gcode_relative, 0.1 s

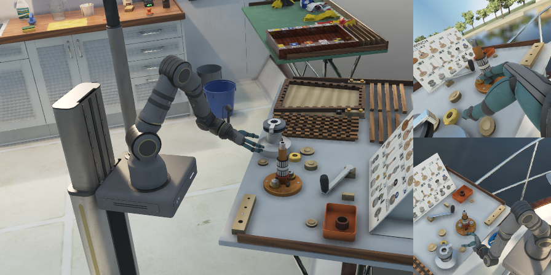R 405 242 106, 84 38 -38, 39 -92 -4, 67, tips 13 -1 105, 18 79 106, 3 79 105. Base. Camera 727 -1302 1003, -28 83 -48, 96 28 -8

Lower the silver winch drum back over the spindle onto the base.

G91 G1 X-8.1 Y14.6 Z-5.1 A1.1 B-3.3 C2.2 S70.9
M100 (thumb) 0.0 -1.0 0.0
M100 (middle) 0.0 1.0 0.0
